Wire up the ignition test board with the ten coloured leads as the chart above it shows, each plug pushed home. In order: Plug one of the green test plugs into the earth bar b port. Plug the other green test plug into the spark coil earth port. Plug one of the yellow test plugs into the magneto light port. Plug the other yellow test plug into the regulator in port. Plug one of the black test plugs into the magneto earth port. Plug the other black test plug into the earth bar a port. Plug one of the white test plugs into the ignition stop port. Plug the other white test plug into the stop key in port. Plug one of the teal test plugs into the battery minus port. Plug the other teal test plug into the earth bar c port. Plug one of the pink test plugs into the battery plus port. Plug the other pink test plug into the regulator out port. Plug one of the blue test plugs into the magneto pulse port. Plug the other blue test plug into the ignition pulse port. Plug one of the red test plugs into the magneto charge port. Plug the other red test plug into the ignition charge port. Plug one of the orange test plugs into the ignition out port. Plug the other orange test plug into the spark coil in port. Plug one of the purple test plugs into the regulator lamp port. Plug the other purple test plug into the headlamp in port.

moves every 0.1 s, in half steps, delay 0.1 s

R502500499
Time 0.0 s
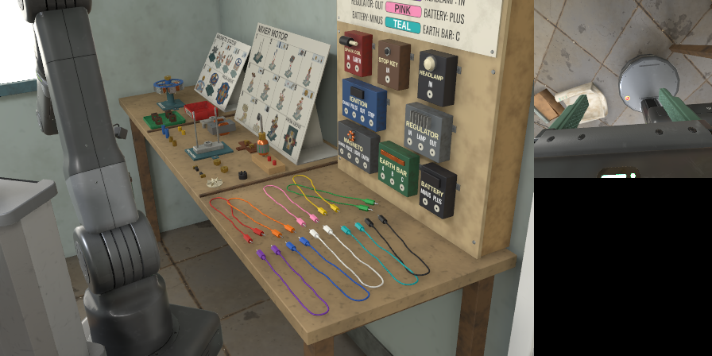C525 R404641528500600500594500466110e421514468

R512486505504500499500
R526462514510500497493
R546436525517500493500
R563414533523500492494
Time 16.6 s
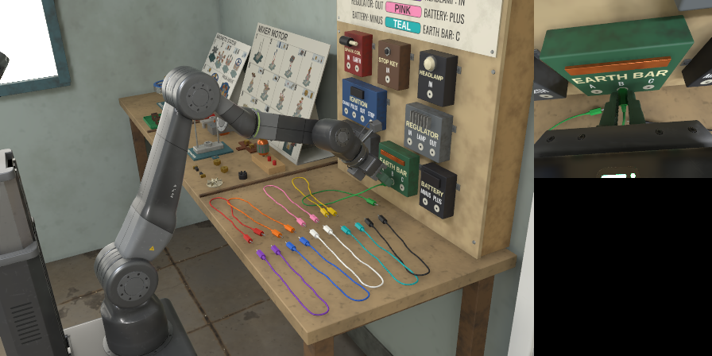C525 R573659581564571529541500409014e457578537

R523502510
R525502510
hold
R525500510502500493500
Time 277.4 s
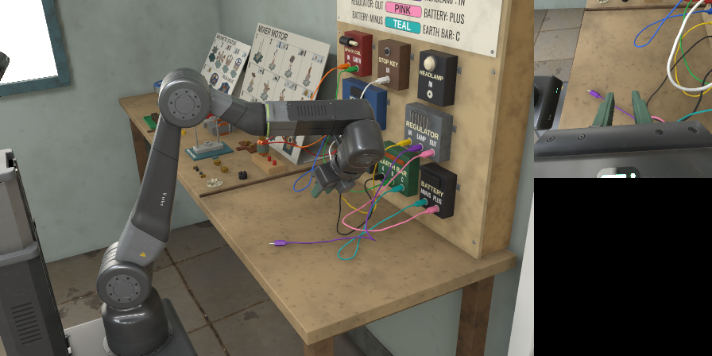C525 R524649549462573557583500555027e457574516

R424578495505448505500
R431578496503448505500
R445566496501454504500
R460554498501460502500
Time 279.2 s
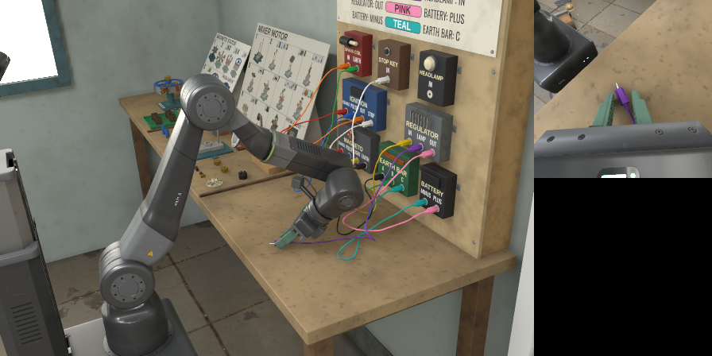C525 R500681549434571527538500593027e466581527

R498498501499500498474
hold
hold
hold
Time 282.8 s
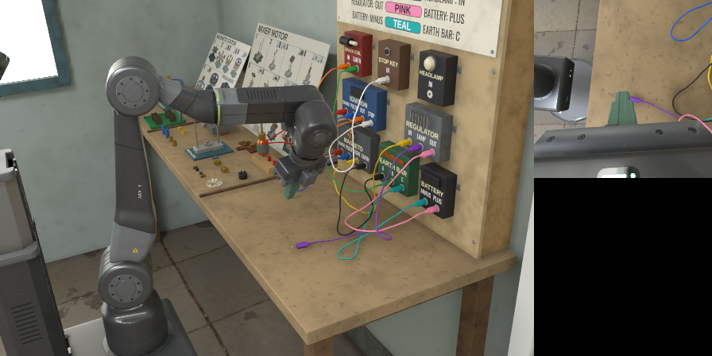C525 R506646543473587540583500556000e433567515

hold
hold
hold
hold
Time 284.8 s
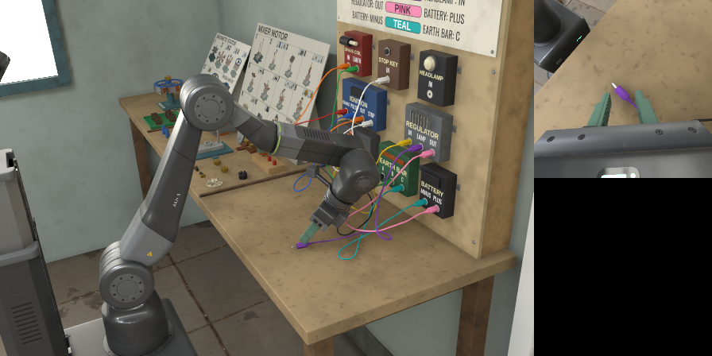C525 R516675544448582524543500590037e466580525

hold
hold
R500498500
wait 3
R488514503
R481528505
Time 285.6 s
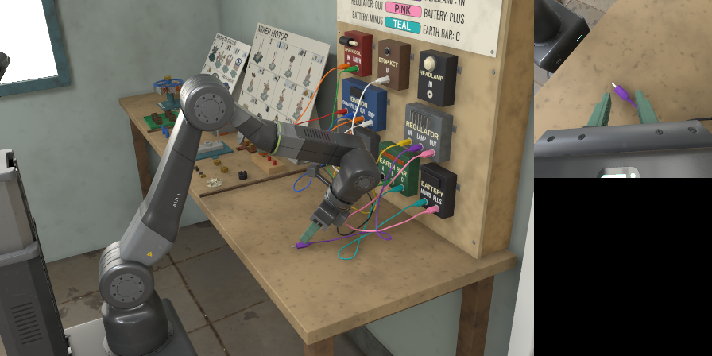C525 R516675544448582524543500590037e466580525

R483530505
R490524503
hold
R498502499
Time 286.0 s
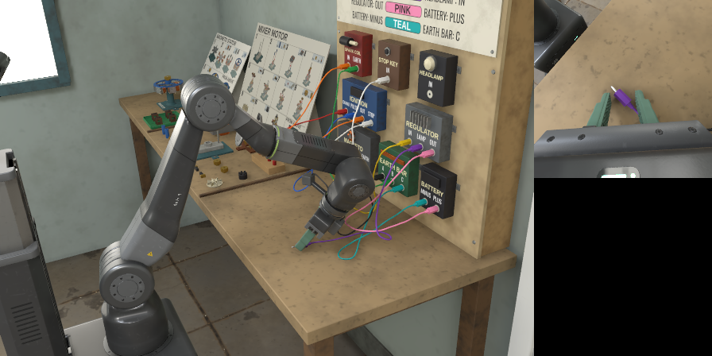C525 R513681545448582524543500590037e467581526

R498500499501498498463
hold
R498498501500500500500
hold
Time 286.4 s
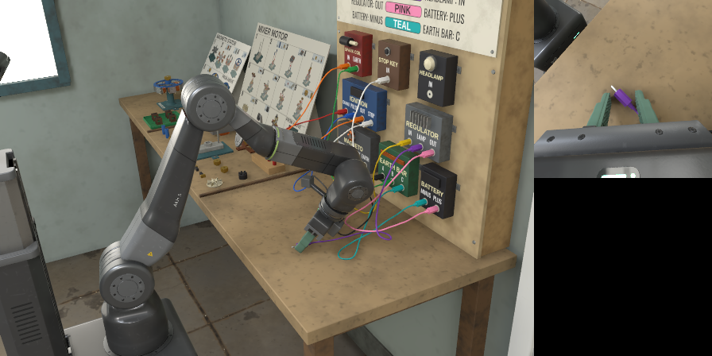C525 R513682545448582524542499591037e467580526

hold
hold
hold
hold
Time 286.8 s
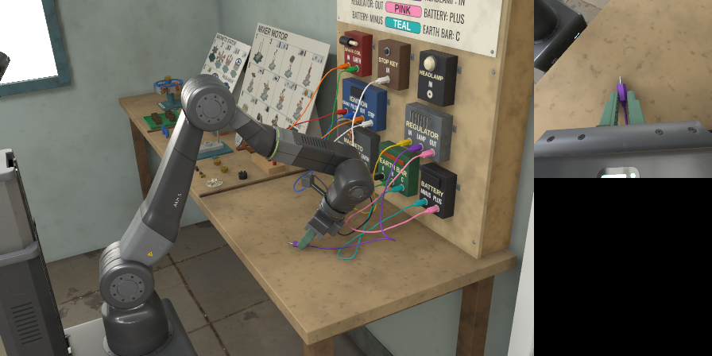C525 R513682545448582524542500591013e467581526

hold
hold
hold
hold
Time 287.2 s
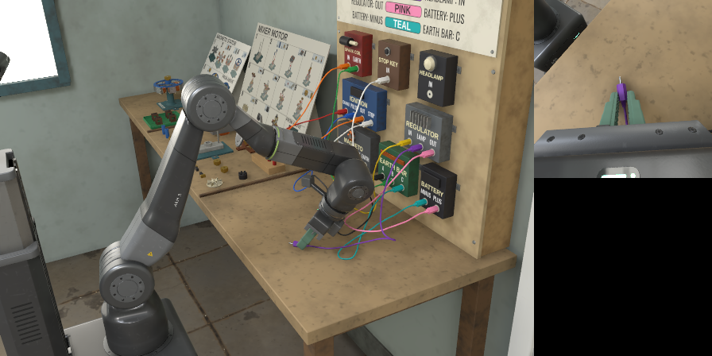C525 R513682545448582524542500591013e467581526

hold
hold
hold
hold
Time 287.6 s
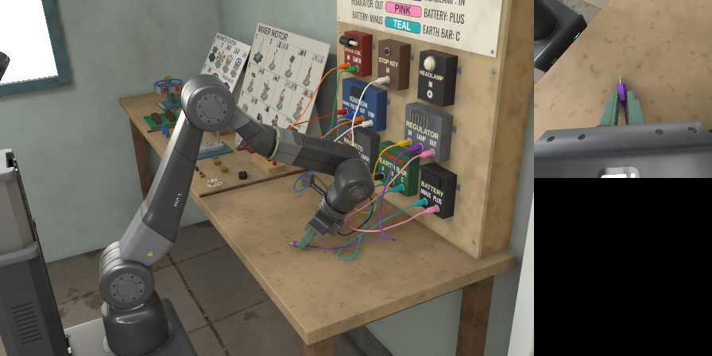C525 R513682545448582524542500591013e467581526

hold
hold
hold
R498500501500500500510
R498500501500500500508
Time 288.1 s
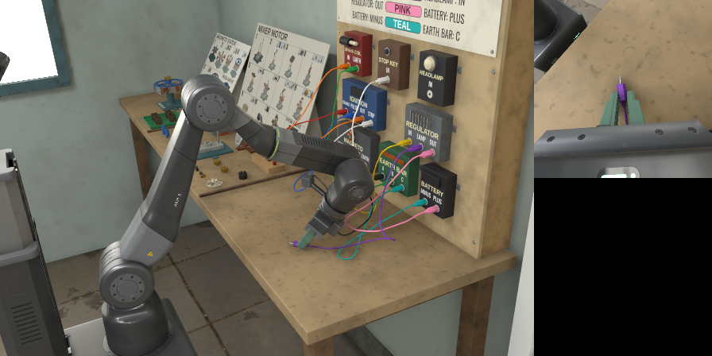C525 R513682545448582524542500591013e467581526

hold
hold
hold
R494498500500498500500
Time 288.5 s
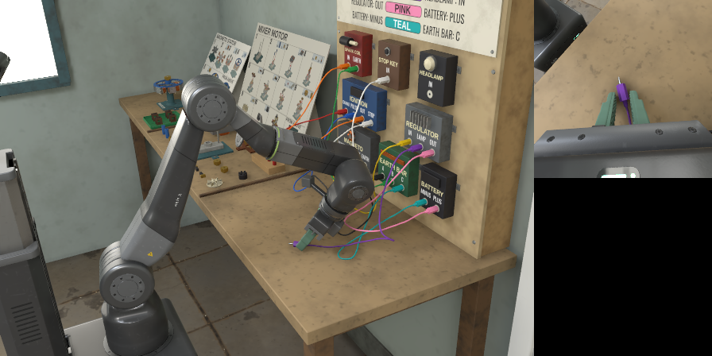C525 R513682545448582524542500591021e467581526

R488498501500494500479
R488498503500494500500
R494500502
hold
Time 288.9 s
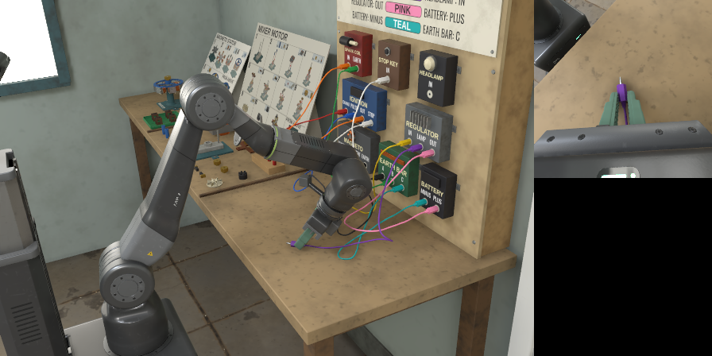C525 R512682546447582523539500592013e466580526

hold
R498500499499500498515
hold
R498500501500500500500
hold
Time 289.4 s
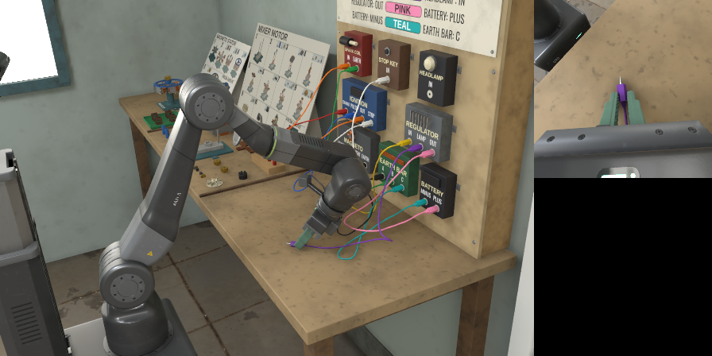C525 R512682546448582523539500592013e466580526

hold
hold
hold
hold
R492498500500498500500
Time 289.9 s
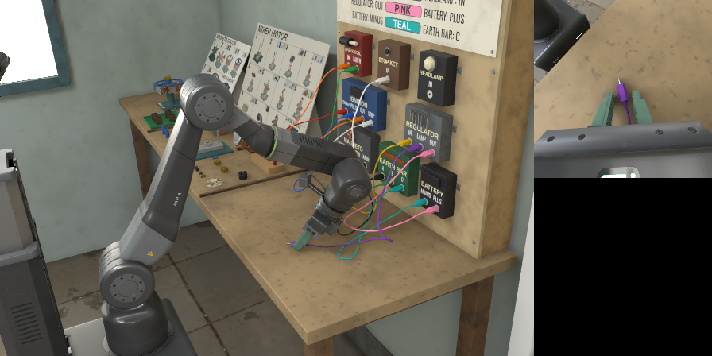C525 R512682546447582523539500592028e466580526

R488498501500496500500
hold
hold
R498500499500500500472
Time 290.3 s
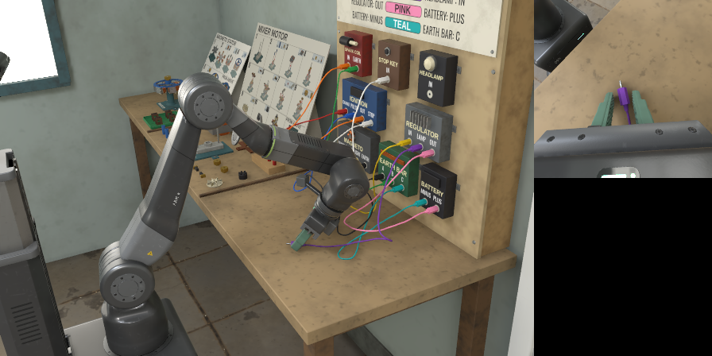C525 R510682546447582522538500593028e465580526

hold
R498498501
hold
hold
hold
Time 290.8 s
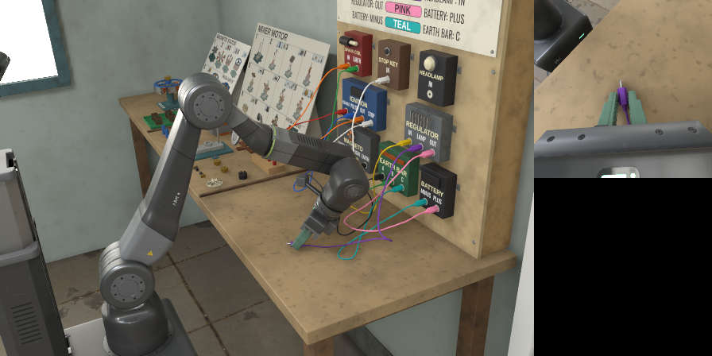C525 R510682546447582522538500593014e465580526

hold
hold
hold
R501480498497500488500
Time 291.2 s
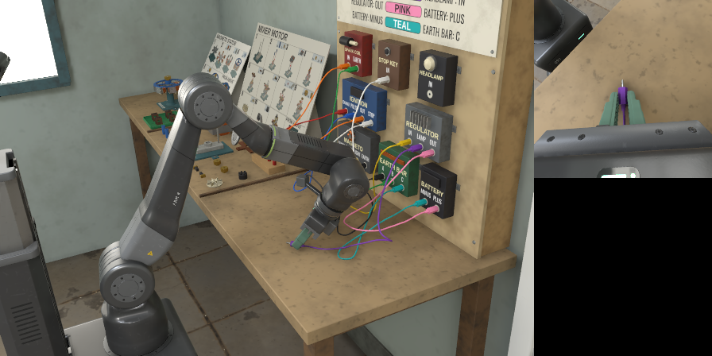C525 R510682546447582522538500593014e465580526

R503456497491502475500
R502426493485508469500
R504408491485518469500
R503408487491534482500
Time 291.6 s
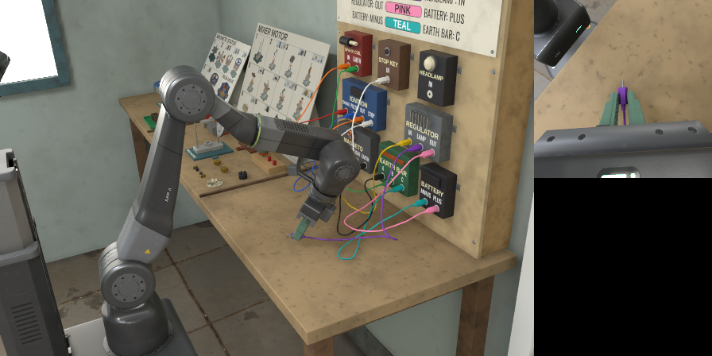C525 R511673545460590518540500592013e454574524

R499418482497548495500
R499428480501552502500
R497432482503552505500
R500434484505552505500
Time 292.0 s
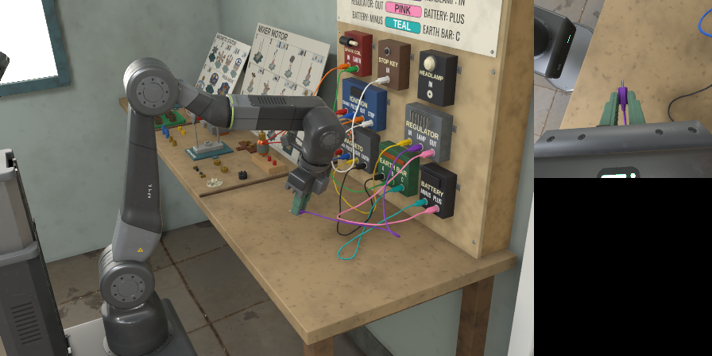C525 R511654542474594524567500574014e439568518

R504434484507552504500
R511436487507552504500
R523436492507552502500
R532436496507552502500
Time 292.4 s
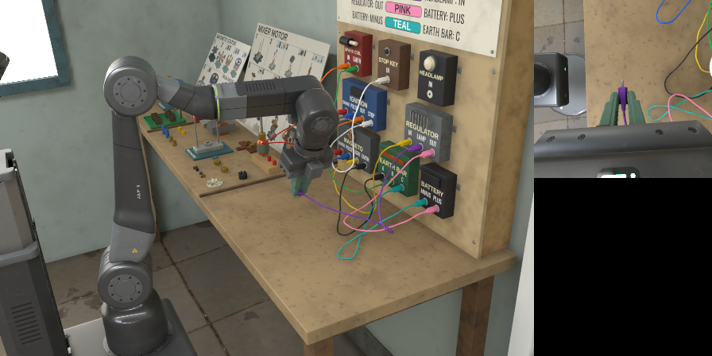C525 R513640538483591537591499542014e431566514

R539436500507552502500
R550436503506554500500
R560436507508554500500
R569436511508552500500
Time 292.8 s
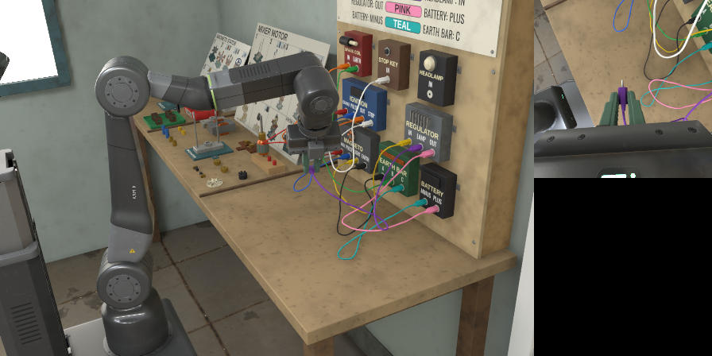C525 R522626538499589545600500502014e429566513

R578438512508552498500
R588436518507552496500
R592436521507552496500
R596438520507554496500
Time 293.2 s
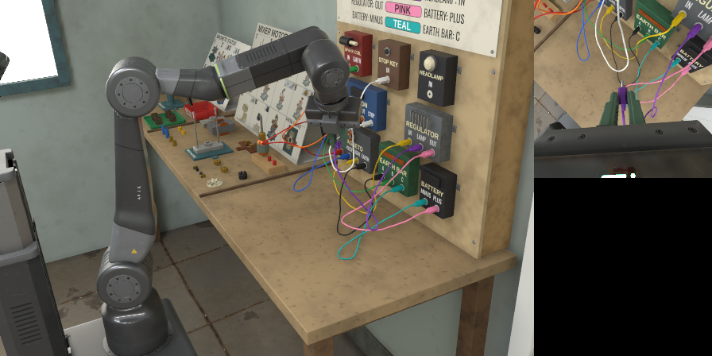C525 R539612541519586547593500463014e435567514

R596442520507554494500
R595446522505554495500
R592450521503552495500
R582460520503546495500
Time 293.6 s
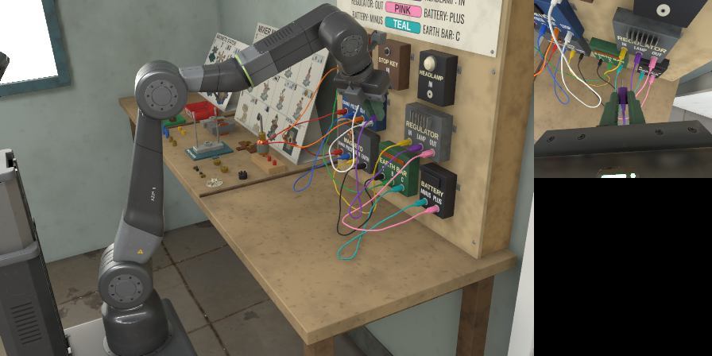C525 R561599545539584539571500429014e447571518

R566470516503540495500
R547482512501530498500
R530492511501520498500
R516496504499510498500
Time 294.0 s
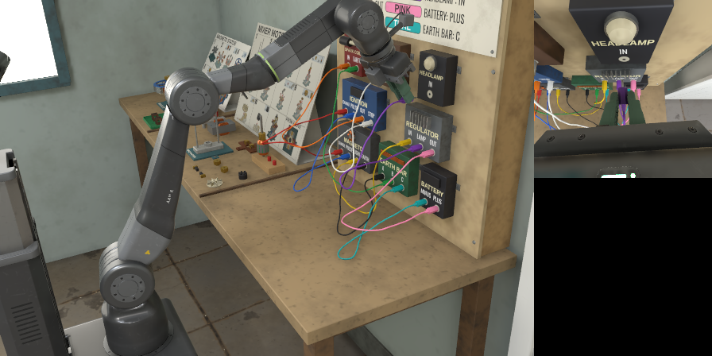C525 R576592549550582526546500411014e460577525

hold
R498498501500500500500
hold
R498500501
R501500502
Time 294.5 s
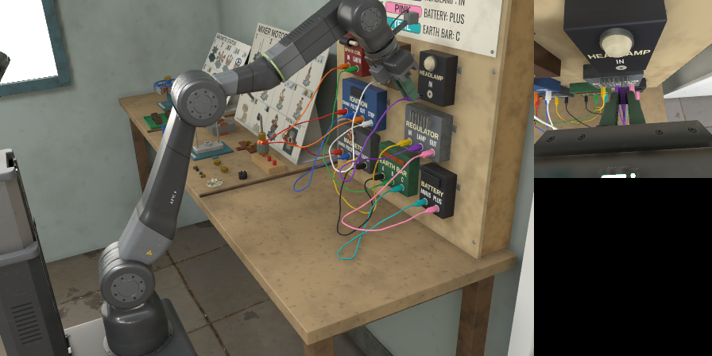C525 R578592549552582524542500409014e462578526

R505500503
R507500504
R507498504
R507498504
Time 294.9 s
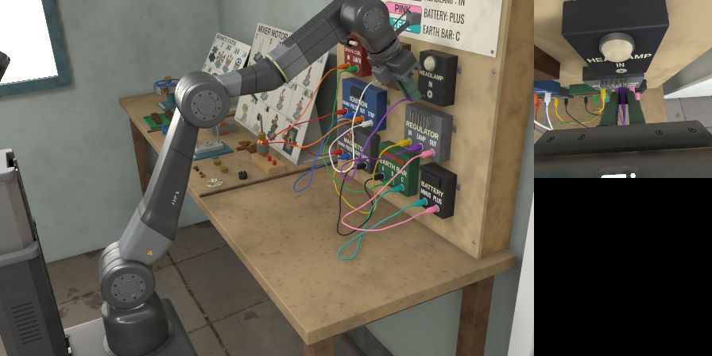C525 R580592550552582524542500409014e464579527

R507500504
R507500504
R507498504
R507498504
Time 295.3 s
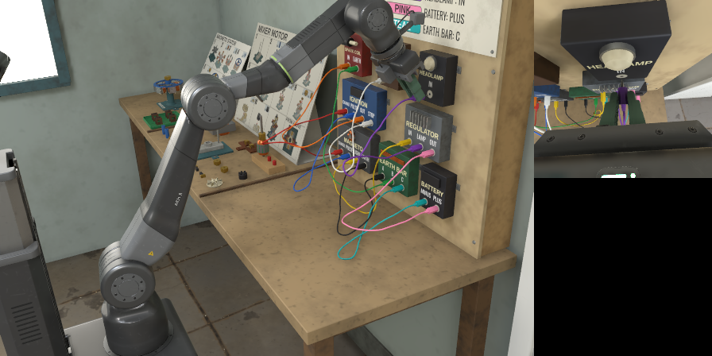C525 R582593551552582524542500409014e466581528

R507498504
R507498504
R508500506
R505500505
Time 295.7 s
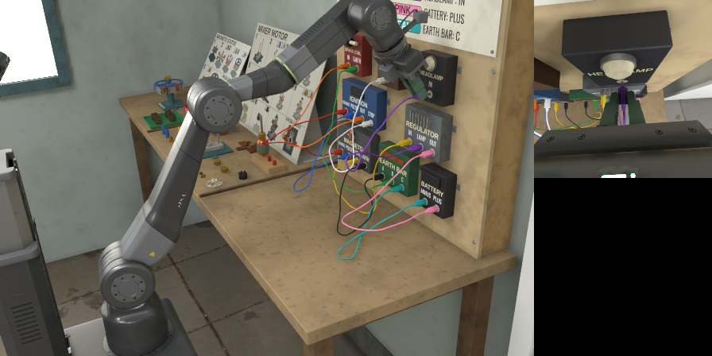C525 R584592552552582524542500409014e470583529

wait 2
R500500500
hold
R501500502
R503500503
R507500504
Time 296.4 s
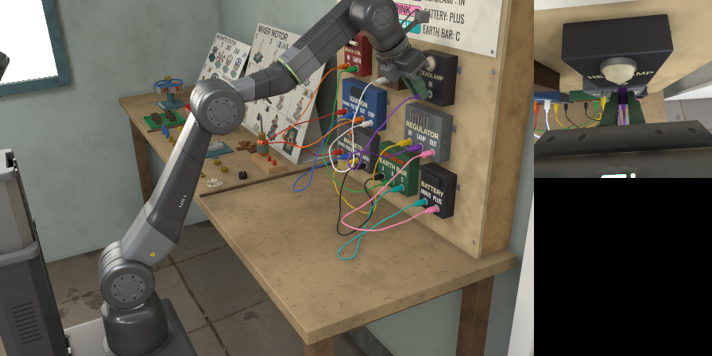C525 R585592552552582524542500409014e471584529

R510502506
R512502507
R515502509
R517502510
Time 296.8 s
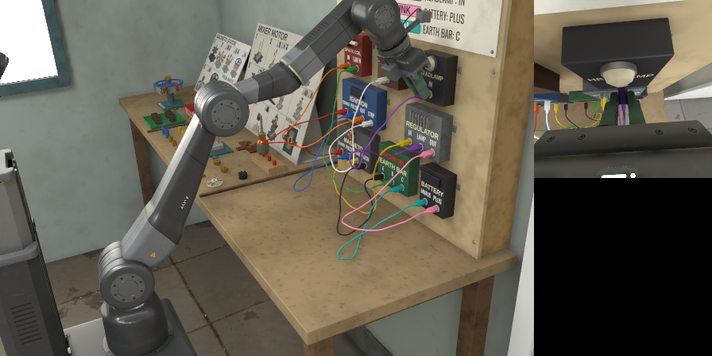C525 R586592553551583524542500409014e474586530

R517502510503500497500
R521502511
R524502512
R526502514
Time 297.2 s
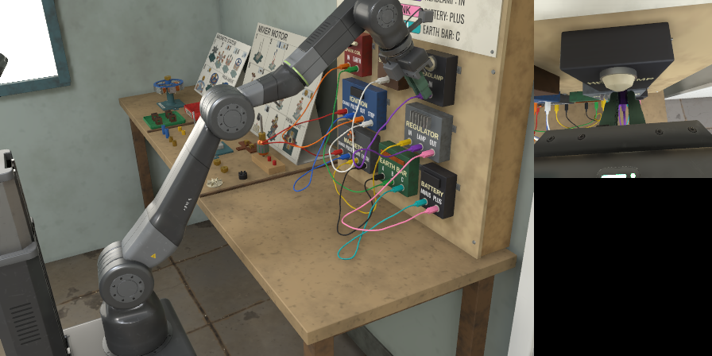C525 R586592553550583524542500409014e477588531

hold
hold
R505504503500500500500
hold
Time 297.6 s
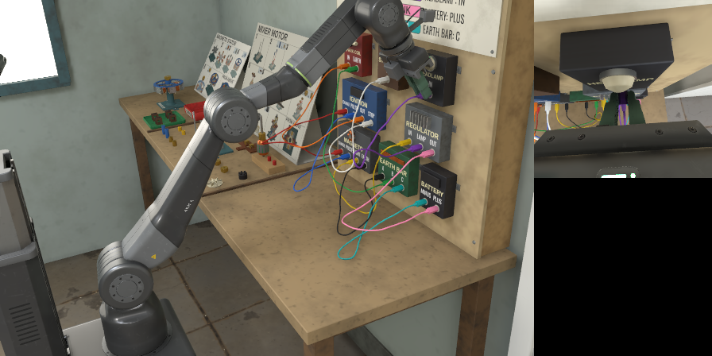C525 R586592553550584523542500409014e479590532

hold
hold
hold
hold
R510504506503500495500
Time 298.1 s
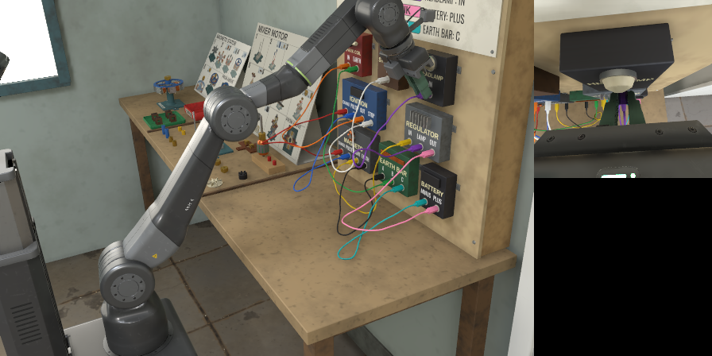C525 R586592553549584523542500409014e478589531

R510504508502498493500
R515502509
R515502510
R517502510503500495500
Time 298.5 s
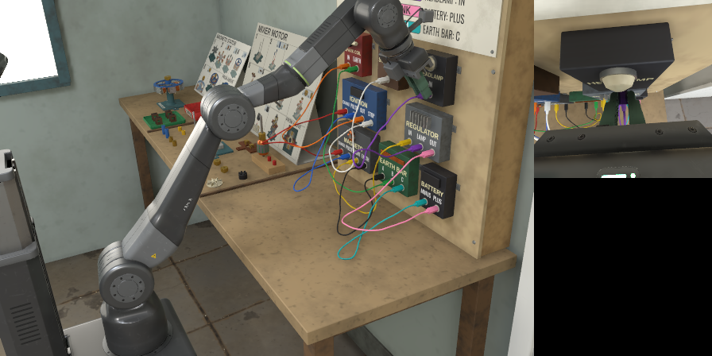C525 R586592553550583524543500410014e476588531

R515502510
R510502508
R503502503
R499502502
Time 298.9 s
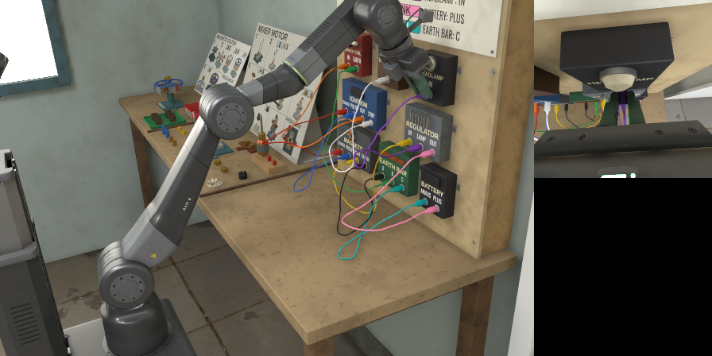C525 R586592553551583524542500409014e476588531

R498502501502500499513
hold
R499502502
hold
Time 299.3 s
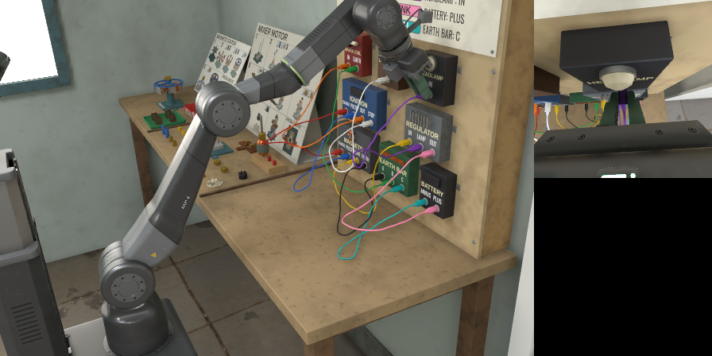C525 R586592553552582524542500409014e474586530

hold
hold
R493496498499500498500
R486494493502500493500
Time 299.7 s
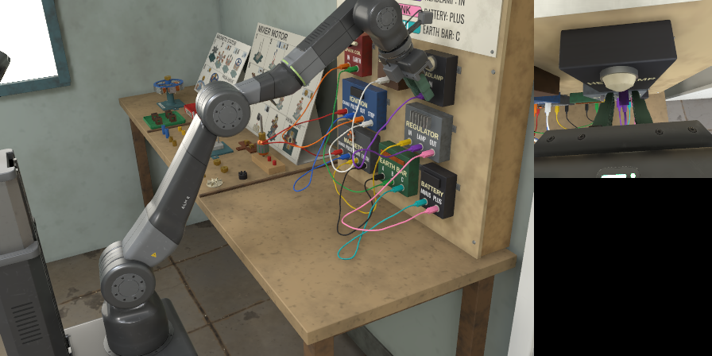C525 R586593553551582525542501409027e473586530

R474490488505500488500
R453484479508500483500
R433482472509500479514
R409480468508500483500
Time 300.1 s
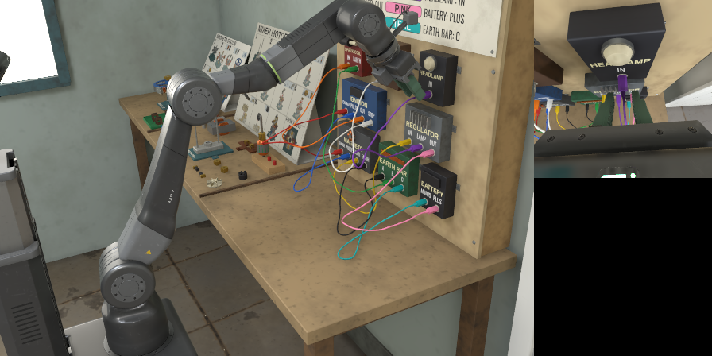C525 R579591550559575528542500409027e460577525

R394480474504500491500
R390480498
R389480525500500500500
R389480542
